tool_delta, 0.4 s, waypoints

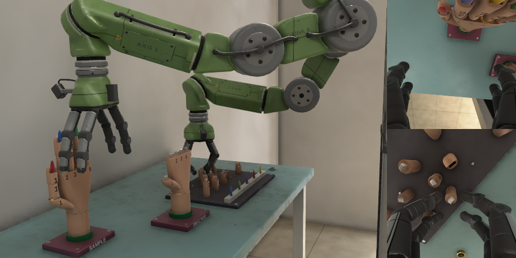R 9 338 1278, 0 100 0, -98 0 -18, 27, tips 19 -21 147, 18 22 147, -18 22 147, -18 -22 146. L -187 174 781, 0 100 0, 39 0 92, 126, tips 18 74 147, 18 -74 147, -18 -74 147, -18 74 147. Base. Camera 1185, -1 16 99, 100 3 0

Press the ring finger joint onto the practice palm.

R500500501500500500483t500509499i500491500m500491500r500507500 L500500500 B500500500
